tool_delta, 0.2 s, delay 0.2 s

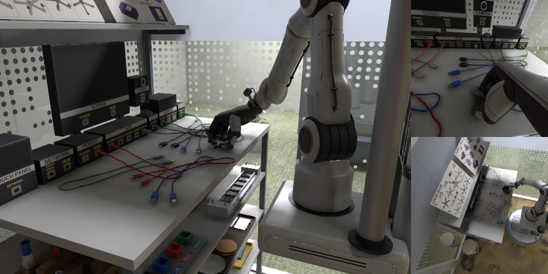R 42 418 1191, -36 87 -35, -69 1 72, 4, tips 26 48 154, 25 85 155, 9 62 104, -14 57 93, -30 56 84. Base. Camera 415, 0 30 95, 100 1 0

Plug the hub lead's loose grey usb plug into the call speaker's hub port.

R506499491500500500496t500512495i502488495m500500492r500500493l501501494 B500500500
